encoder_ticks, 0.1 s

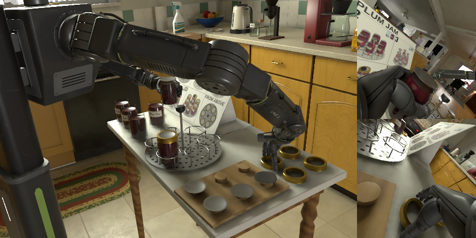R joints 61 73 -102 65 152 -39 -93, 453 -487 15, 0 0 -100, 72 70 0, 81, tips 12 -7 104, 18 86 105, 3 86 105, -11 87 103, -24 86 87. L joints 65 29 -97 79 -2 39 145, 462 -67 176, -63 -76 -18, -77 64 -3, 53, tips 13 -4 104, 17 -69 105, 3 -70 105, -11 -72 102, -23 -74 91. Torso joints 729. Base. Camera -354 -848 532, 68 62 -39, 65 -75 -7
2740,2873,887,2788,3774,1608,994,81,12,-7,104,18,86,105,3,86,105,-11,87,103,-24,86,87,2785,2378,943,2947,2025,2490,3699,53,13,-4,104,17,-69,105,3,-70,105,-11,-72,102,-23,-74,91,729,0,0,2048

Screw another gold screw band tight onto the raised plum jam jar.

2741,2873,887,2789,3774,1608,995,81,12,-7,105,18,86,105,3,86,105,-11,87,103,-24,86,87,2786,2379,943,2949,2024,2489,3700,38,13,-48,94,18,-45,101,4,-56,101,-10,-65,101,-22,-66,93,729,0,0,2048
